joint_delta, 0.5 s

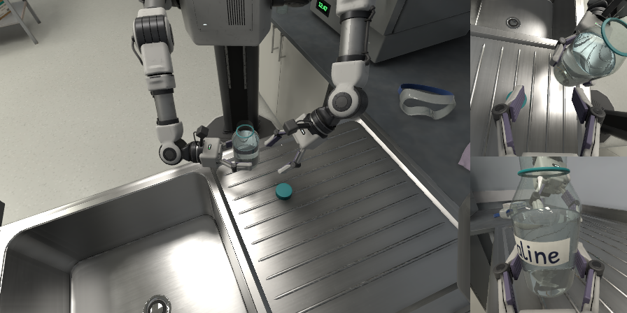R joints 99 -18 60 104 -83 38, 639 140 89, -3 100 0, 100 3 0, 70. L joints 127 13 83 45 -51 80, 661 213 117, 16 -64 -75, -86 -47 21, 72. Torso joints 672. Camera 1077 194 685, -58 -13 -81, -13 99 -6

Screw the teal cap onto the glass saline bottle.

R501500501500499500490 L454426366254466719500
